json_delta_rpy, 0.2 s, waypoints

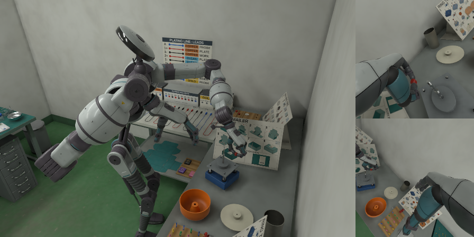R 348 -579 575, 1 0 -100, 100 0 1, 119, tips 21 -14 152, 30 130 154, 6 130 155. L 648 -168 183, 4 -3 -100, -76 64 -5, 3, tips 24 -41 132, 27 -74 134, 9 -56 78. Base. Camera 460 -1360 1127, -11 86 -51, 99 11 -3

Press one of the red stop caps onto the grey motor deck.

{"right": {"position": {"x": -0.3, "y": 0.2, "z": -0.8}, "rotation": {"roll": 0.0, "pitch": 0.1, "yaw": 0.0}, "thumb": {"thumb_x": -0.1, "thumb_y": 0.1, "thumb_z": 0.0}, "index": {"index_x": 0.0, "index_y": -0.1, "index_z": 0.0}, "middle": {"middle_x": 0.0, "middle_y": -0.1, "middle_z": 0.0}}, "left": {"position": {"x": -0.6, "y": 0.7, "z": -39.0}, "rotation": {"roll": -0.2, "pitch": -0.1, "yaw": 0.0}, "grip": 0.00, "thumb": {"thumb_x": 1.3, "thumb_y": -8.3, "thumb_z": -3.2}, "index": {"index_x": 1.1, "index_y": 7.9, "index_z": -3.6}, "middle": {"middle_x": 0.0, "middle_y": 0.0, "middle_z": -0.1}}}
